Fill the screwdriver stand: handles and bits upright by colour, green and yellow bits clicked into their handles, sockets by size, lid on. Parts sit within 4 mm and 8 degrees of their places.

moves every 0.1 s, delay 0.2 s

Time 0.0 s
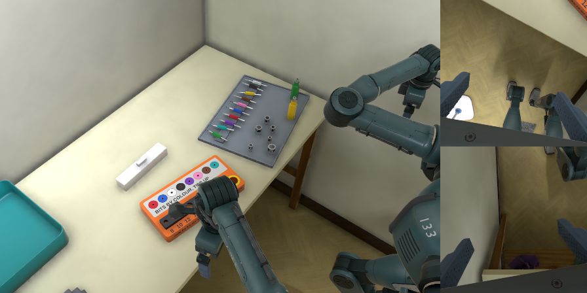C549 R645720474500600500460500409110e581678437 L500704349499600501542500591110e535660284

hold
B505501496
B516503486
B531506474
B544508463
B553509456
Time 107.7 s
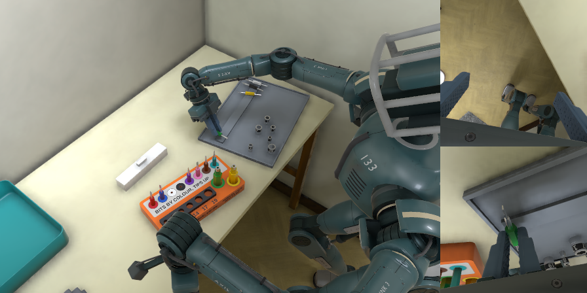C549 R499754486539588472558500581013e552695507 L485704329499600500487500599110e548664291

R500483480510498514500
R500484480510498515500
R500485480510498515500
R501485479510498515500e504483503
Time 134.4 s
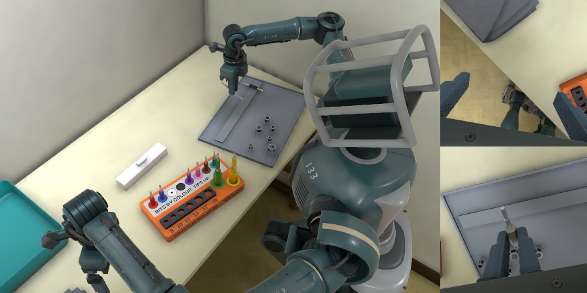C549 R511729509499600501545499589013e586675524 L443704341499600500504500600110e499664292

R474487454505500513500
R474488454505500513500
R474489453506500513500e468481487
R473491453506500512500e464479483
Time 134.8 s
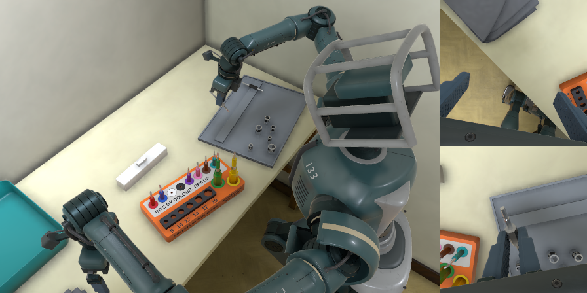C549 R500723489481598510545500589013e577669522 L443704341499600500504500600110e499663292

R473492453506500512500e460480478
R474494453506500513500e459482474
R474497452506500513500e458485471
R474499452506500512500e456488465
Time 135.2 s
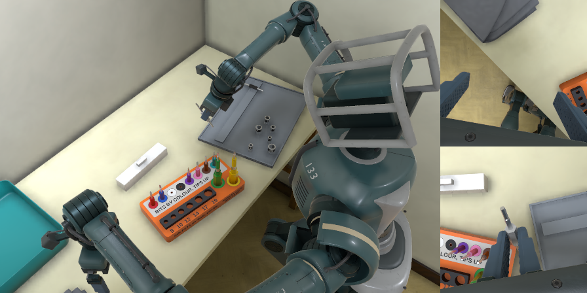C549 R488719468463591519545499589013e561661514 L443704341499600500504500600110e499664292

R474502453506500512500e456491460
R474506454506500513500e458495457
R475512455506500513500e459502454
R476517456506500513500e462507451
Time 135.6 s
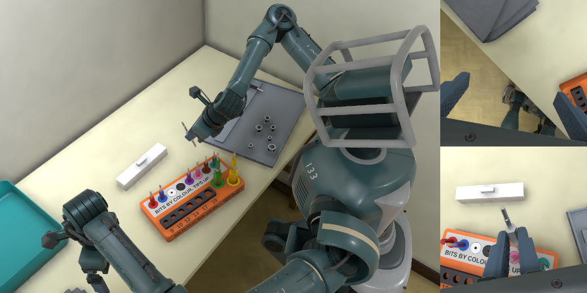C549 R477719447447580527545499589013e542655499 L443704341499600500504500600110e499664292

R478525460506499513500
R481532467506499512500
R487536478506500512500
R492535488506500512500
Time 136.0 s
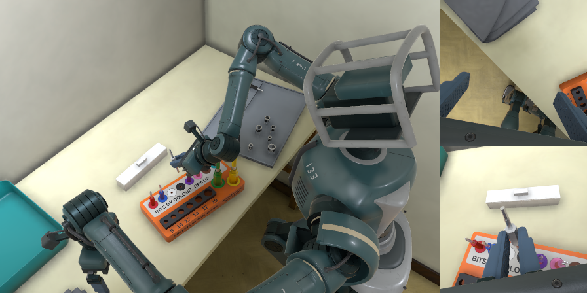C549 R467728428433566534545500589013e525658477 L443704340499600500504500600110e499664292

R496526495504500509500
R499516499503500506500
R500508501
hold
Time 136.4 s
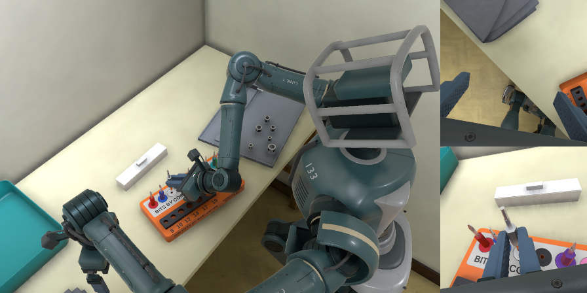C549 R464741423424552539545500589013e517669464 L443704341499600500504500600110e499664293

R500500501500500500500
hold
hold
R500502500e500497498
R501504500
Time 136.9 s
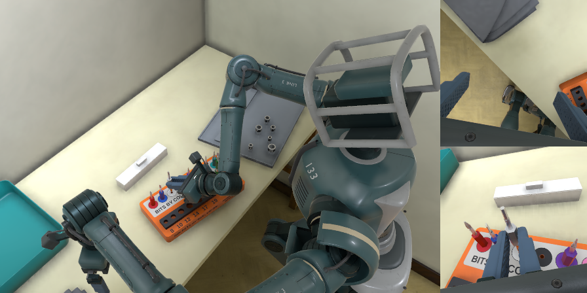C549 R464742424423550539545500589013e516671463 L443704341499600500504500600110e499664292

R501505500
R500506501
R500505500500500501500
R500505500
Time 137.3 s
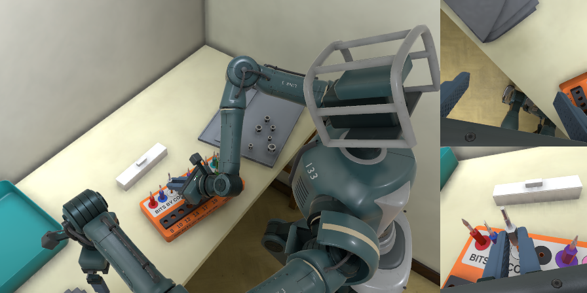C549 R464744424423550539545500589013e516671462 L443704341499600500504500600110e499664292

R500505500
R500505500
R500505500
R500505500
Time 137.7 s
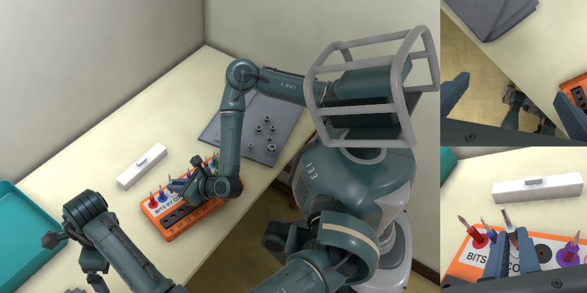C549 R464746424422549539545500589013e515673461 L443704341499600500504500600110e499664292

R500505500
R500505500
R500506500
R500506500
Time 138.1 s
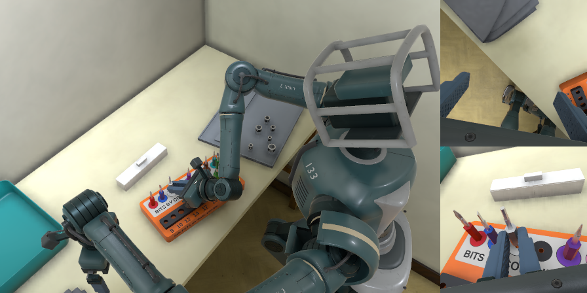C549 R464748424422549539545500589013e515675461 L443704341499600500504500600110e499664292

R500505500
R500505500500500500513
hold
hold
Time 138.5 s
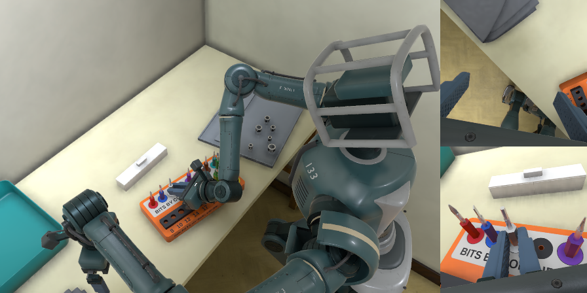C549 R464751424422549539545500589013e515676461 L443704341499600500504500600110e499664292

hold
hold
hold
R505497498
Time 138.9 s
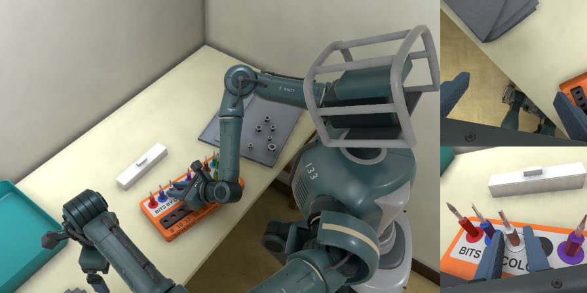C549 R464751424422549539545500589026e515677460 L443704341499600500504500600110e499664292

R511493495
R520487489
R528481485e501487492
R536476482e501486488
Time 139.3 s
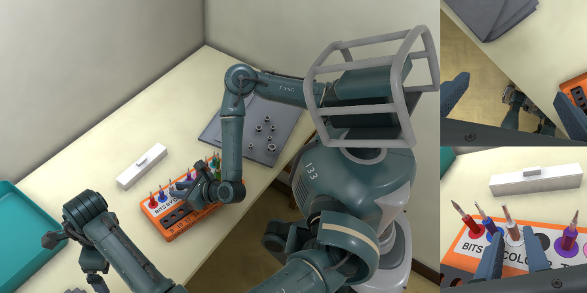C549 R467749422422549539545500589026e515676460 L443704341499600500504500600110e499664292

R540473480500500499503e501487487
R542470484499500498500e502486492
R541468492498501497500e506475495
R535466508497501494500e515457508
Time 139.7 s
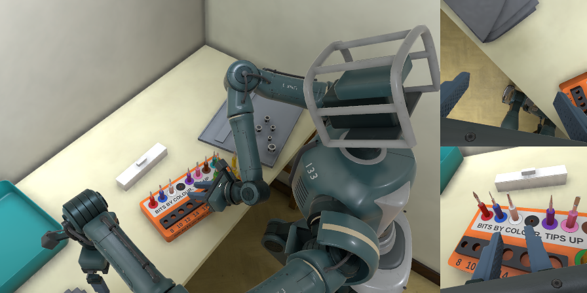C549 R483738414423550538545500589029e515671456 L443704341499600500504500600110e499664293

R530465522496501491500e523452529
R524467534494501488500e529464552
R520471540494501488500e533478566
R516475545494501488500e541488571
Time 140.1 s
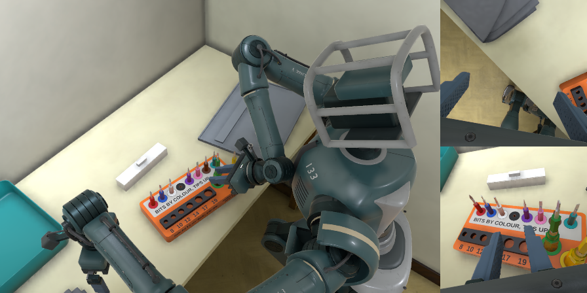C549 R498723419429560536545500589029e521655460 L443704340499600500504500600110e499664292

R514478547494501488500
R512481549494501488500
R511483550494501488500
R511486551494501488500
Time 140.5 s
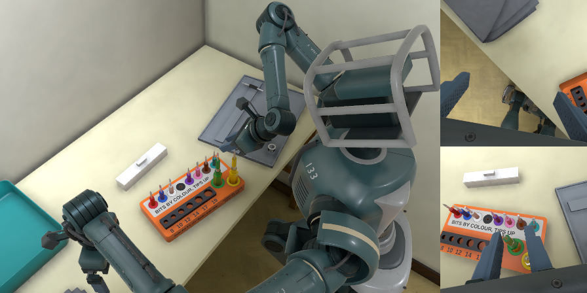C549 R505713439441575530546501589029e538649491 L443704341499600500504500600110e499664292

R511488552494501488500
R510490552494501489500e558524532
R510492553494501489500
R510495553495501488500
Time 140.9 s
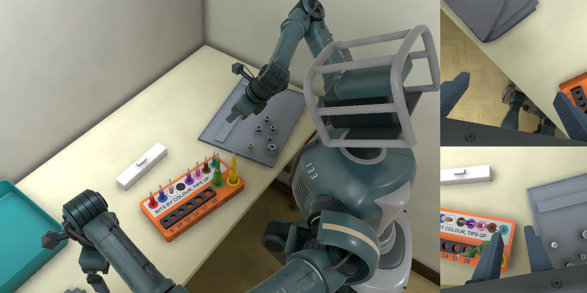C549 R510707461456587523547501588029e564658514 L443704341499600500504500600110e499664292

R510498553495500488500
R511500553494500488500
R512502554494501488500
R511506553495501488500
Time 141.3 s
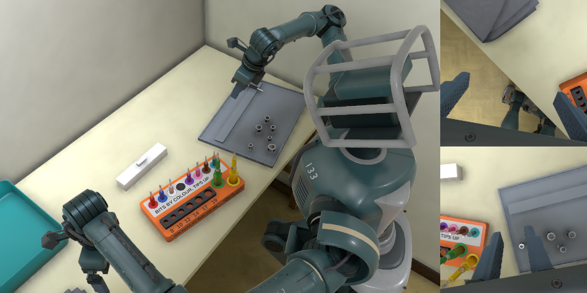C549 R514705485473595514548501588029e584669523 L443704340499600500504500600110e499664292

R511509552495501488500
R512511552495501489500
R513514551494500489500e507504500
R513518550494500488500
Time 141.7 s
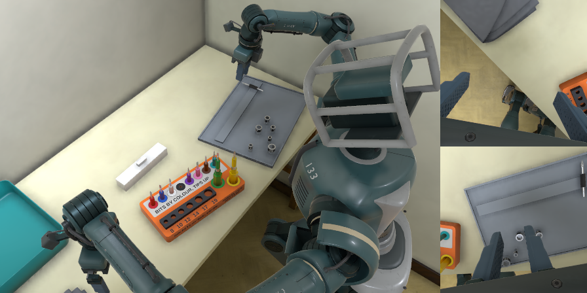C549 R519708508490599505549501587029e593676524 L443704340499600500504500600110e499664292

R513521548495501488500
R513526546495501488500
R513530544495500488500
R513534540494500488500
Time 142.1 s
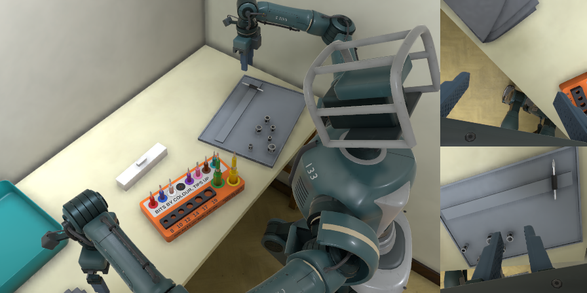C549 R525716529508600495550501587029e594678524 L443704341499600500504500600110e499664292

R513538536494500489500
R511543531494500489500
R510545525495500488500
R507544516495500488500
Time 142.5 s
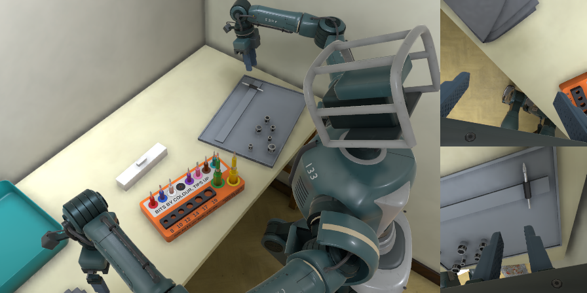C549 R531731546524596484551501586029e588680525 L443704341499600500504500600110e499664292

R505540508495500489500
R503529503496500492500
R501517500497500495500e481507495
R500508499e490500497
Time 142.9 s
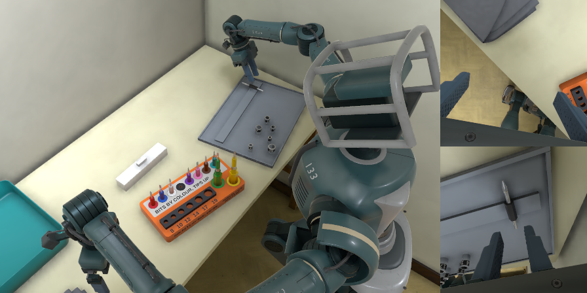C549 R534749552540588476551500586029e574685523 L443704341499600500504500600110e499664292

Re497499500
hold
hold
R500507501500501500500
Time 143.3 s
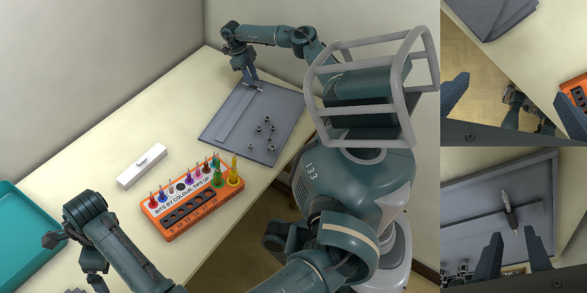C549 R534752552543587474551500586029e569686522 L443704341499600500504500600110e499664292

R500513501500502500500
R500516500
R500514499
R500508500
